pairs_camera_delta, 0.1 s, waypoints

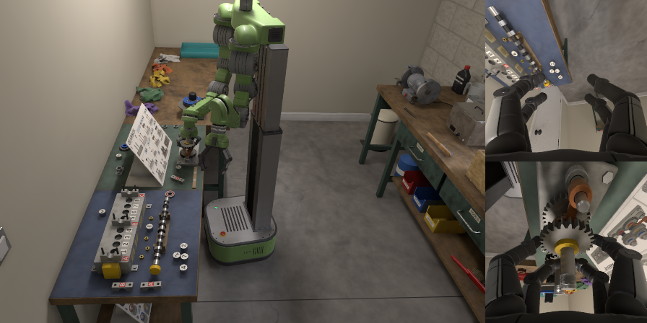R -307 -112 2050, -18 46 87, -96 13 -26, 73, tips 18 -43 146, 18 45 146, -18 4 140, -18 -5 139. L -117 28 1482, -14 96 24, 97 18 -18, 64, tips 18 40 146, 18 -40 147, -18 -40 146, -18 40 147. Base. Camera 2023, 5 -81 -58

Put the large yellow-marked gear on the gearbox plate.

R: position x=+0 y=+2 z=+0 rotation rx=-0.2 ry=-0.1 rz=+0.0 grip=-15 thumb thumb_x=+0 thumb_y=+44 thumb_z=-14 index index_x=-1 index_y=-61 index_z=-26 middle middle_x=+0 middle_y=-30 middle_z=-21 ring ring_x=+0 ring_y=+30 ring_z=-21 | L: position x=+0 y=+0 z=+0 rotation rx=+0.2 ry=+0.4 rz=+0.1 grip=-1 thumb thumb_x=+0 thumb_y=+0 thumb_z=+0 index index_x=+0 index_y=+0 index_z=+0 middle middle_x=+0 middle_y=+0 middle_z=+0 ring ring_x=+0 ring_y=+0 ring_z=+0 | base forward=+0 left=+1 turn_left=+0.0
